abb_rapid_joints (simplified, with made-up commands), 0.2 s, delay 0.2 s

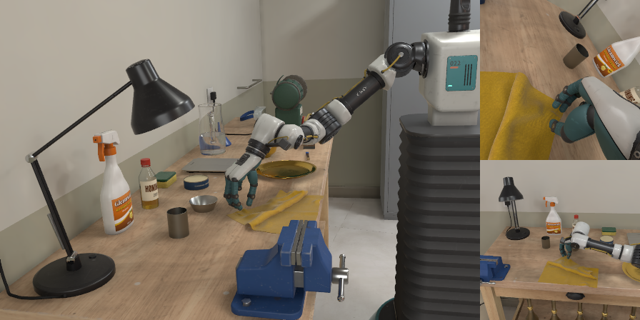R joints 21 48 75 24 -68 36, 484 -632 916, 1 -1 -100, 71 -71 1, 20, tips 16 29 124, 24 63 126, 6 64 126, -10 40 64, -21 39 57. Torso joints 369. Camera 1642 -343 1362, -94 -24 -26, -23 97 -6
MoveAbsJ [20.9,48.1,75.1,23.7,-67.7,36.4], v10, fine, tool0;
g_MoveTo 19.7;
Set_thumb [15.8,29.2,123.7];
Set_index [24.2,63.4,125.6];
Set_middle [6.3,64.4,125.5];
Set_ring [-9.8,40.2,64.0];
Set_little [-20.6,38.9,57.2];
Set_torso [369.5];

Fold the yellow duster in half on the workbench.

MoveAbsJ [21.0,47.9,74.5,23.6,-67.8,36.0], v20, fine, tool0;
g_MoveTo 22.6;
Set_thumb [14.8,28.2,124.7];
Set_index [24.1,65.2,125.6];
Set_middle [6.3,65.8,125.6];
Set_ring [-9.8,40.2,65.3];
Set_little [-21.1,39.0,59.1];
